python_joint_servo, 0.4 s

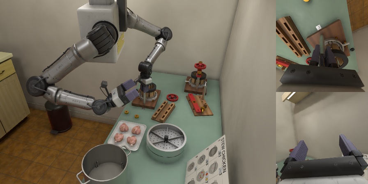R joints -59 10 25 139 -8 44 35, 199 -324 1256, 82 28 49, 28 -96 9, 94. L joints 64 30 -128 127 38 -70 -24, 221 123 969, 0 0 -100, -64 77 0, 17. Torso joints 666. Base. Camera 308 -1129 1757, -9 84 -54, 99 11 0
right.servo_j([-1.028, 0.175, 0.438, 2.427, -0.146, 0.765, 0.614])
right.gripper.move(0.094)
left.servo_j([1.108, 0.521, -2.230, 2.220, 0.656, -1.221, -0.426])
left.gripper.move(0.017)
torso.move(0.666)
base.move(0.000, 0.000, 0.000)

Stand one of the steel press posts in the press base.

right.servo_j([-1.026, 0.176, 0.437, 2.426, -0.147, 0.765, 0.614])
left.servo_j([1.115, 0.519, -2.234, 2.219, 0.659, -1.216, -1.241])
left.gripper.move(0.000)
